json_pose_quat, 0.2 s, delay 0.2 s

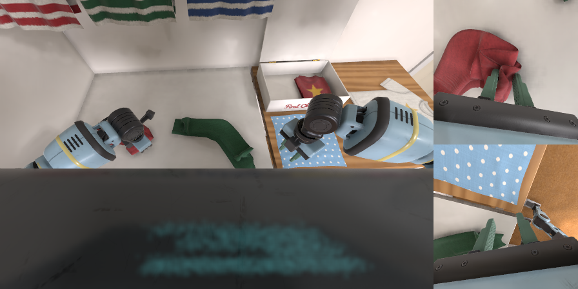R 379 -243 214, 0 0 -100, -84 -54 -1, 40. L 455 302 139, 22 22 -95, -66 -68 -31, 27. Base. Head 0 62. Camera 136 0 728, 47 0 -88, 0 -100 0
{"right": {"position": [0.379, -0.243, 0.214], "rotation": [0.003, -0.877, 0.481, -0.001], "gripper": 0.040}, "left": {"position": [0.455, 0.302, 0.139], "rotation": [0.145, -0.914, 0.373, -0.060], "gripper": 0.027}, "base": [0.000, 0.000, 0.000], "head": [0.000, 1.081]}

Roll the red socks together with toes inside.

{"left": {"position": [0.458, 0.304, 0.138], "gripper": 0.020}}
